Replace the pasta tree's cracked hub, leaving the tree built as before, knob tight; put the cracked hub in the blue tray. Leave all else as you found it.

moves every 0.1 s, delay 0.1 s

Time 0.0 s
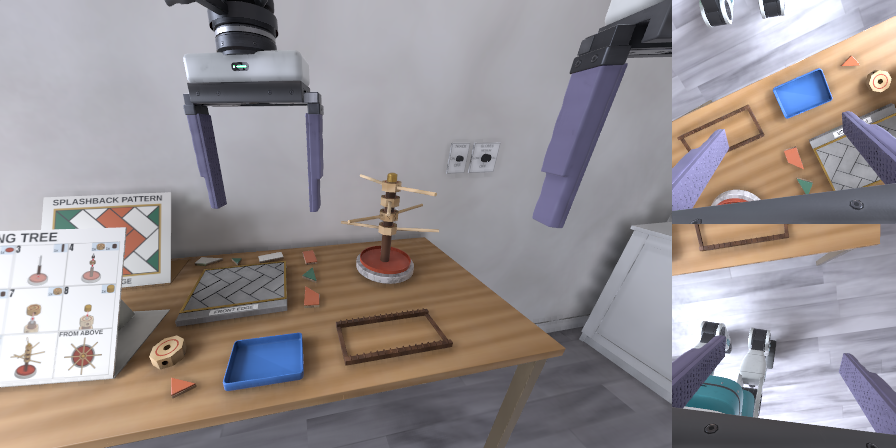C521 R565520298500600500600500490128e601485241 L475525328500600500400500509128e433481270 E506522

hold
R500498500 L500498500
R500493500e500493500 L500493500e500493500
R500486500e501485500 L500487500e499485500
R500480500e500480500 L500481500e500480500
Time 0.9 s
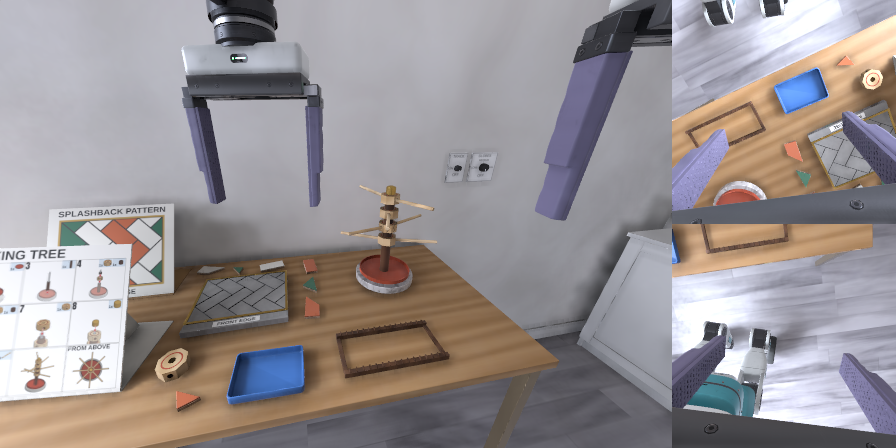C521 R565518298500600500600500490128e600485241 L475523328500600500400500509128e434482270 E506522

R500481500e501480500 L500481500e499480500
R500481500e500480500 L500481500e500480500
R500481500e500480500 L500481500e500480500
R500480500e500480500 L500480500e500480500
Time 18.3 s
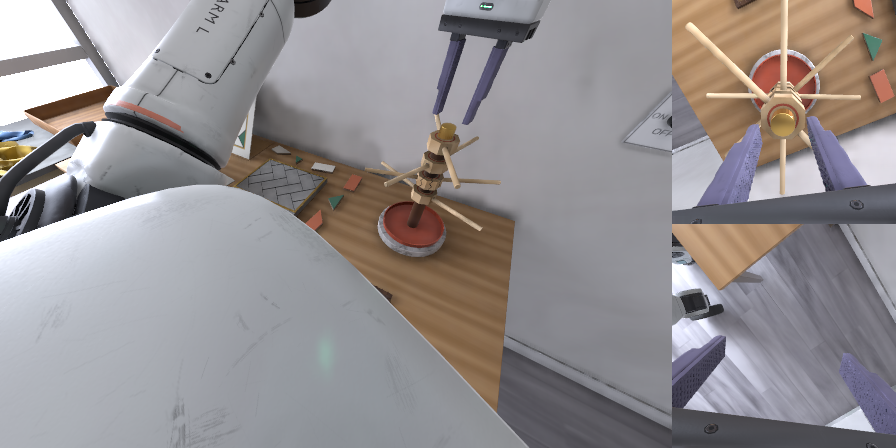C548 R612570250500600500596500527128e611529180 L557552367500600500429500570052e489498336 E553549

hold
L500512499500501500500
L501522498500502500500
L500521499
L500514500e498510507
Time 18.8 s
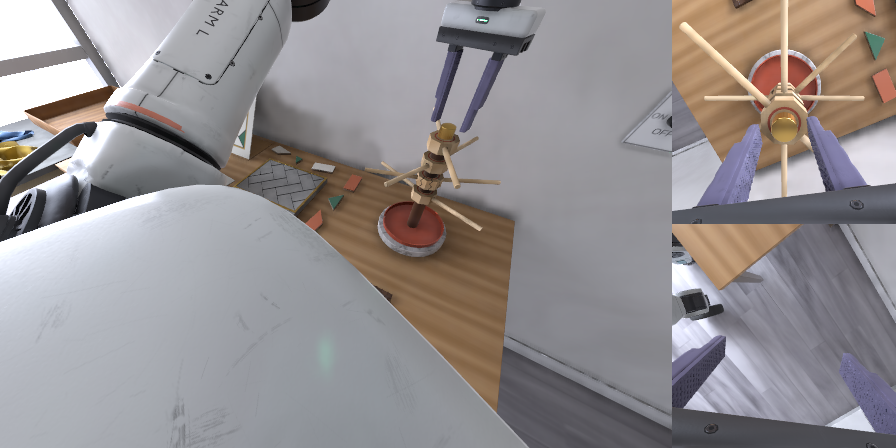C548 R612570250500600500596500527128e611529180 L557557366500600500430500572052e488499338 E553549

L500507500
L500503500
hold
L500500500500500500460
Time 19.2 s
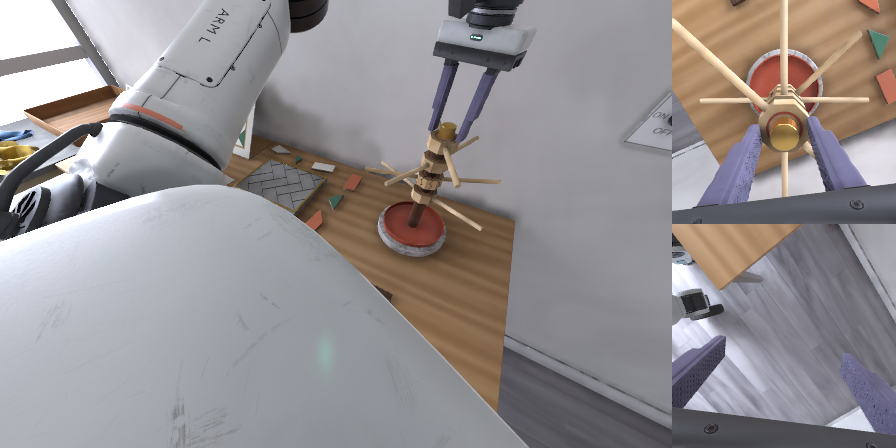C548 R612570250500600500596500527128e611529180 L557560366500600500430500572052e487501339 E553549

L500500500500500500460
L500500500500500500460
hold
L500499500500500500465
hold
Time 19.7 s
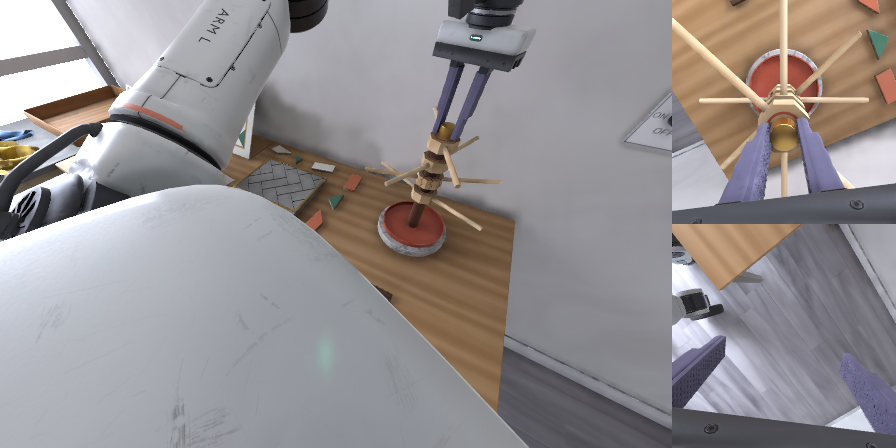C548 R612570250500600500596500527128e611529180 L557560367500600500430500572029e487501339 E553549

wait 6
R500500500
hold
hold
L501498500500477500500
L501498500499454500500
L501498499500445500500
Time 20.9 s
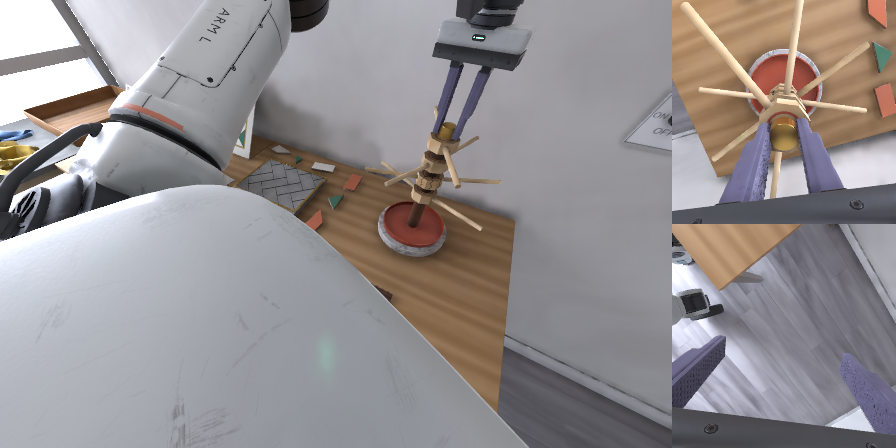C548 R612570250500600500596500527128e611529180 L557560367500600500415500553029e487501339 E553549

L501498499500445500500e502492495
L501498499500445500500e501497498
L501498499500445500500
L501498499500446500500
